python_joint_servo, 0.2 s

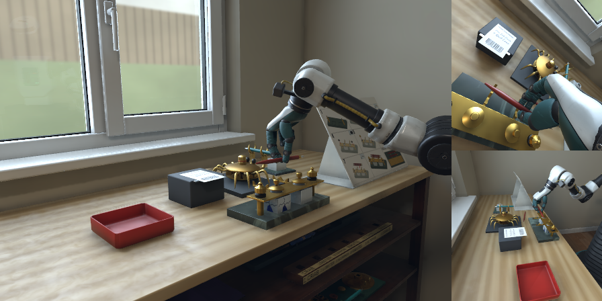R joints 31 25 93 8 -93 30, 539 -420 131, -9 6 -99, 83 -55 -10, 7, tips 15 36 125, 24 57 125, 7 57 126, -10 40 59, -22 41 54. Torso joints 318. Base. Camera 384 495 317, 32 -93 -18, -95 -32 -2
arm.servo_j([0.534, 0.429, 1.622, 0.139, -1.629, 0.519])
arm.gripper.move(0.007)
arm.move_thumb(0.015, 0.036, 0.125)
arm.move_index(0.024, 0.057, 0.125)
arm.move_middle(0.007, 0.057, 0.126)
arm.move_ring(-0.010, 0.040, 0.059)
arm.move_little(-0.022, 0.041, 0.054)
torso.move(0.318)
base.move(0.000, 0.000, 0.000)

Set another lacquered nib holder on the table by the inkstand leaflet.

arm.servo_j([0.413, 0.597, 1.728, 0.250, -1.627, 0.661])
arm.gripper.move(0.000)
arm.move_thumb(0.016, 0.045, 0.122)
arm.move_index(0.023, 0.054, 0.124)
arm.move_middle(0.006, 0.052, 0.124)
arm.move_ring(-0.010, 0.041, 0.059)
arm.move_little(-0.022, 0.041, 0.053)
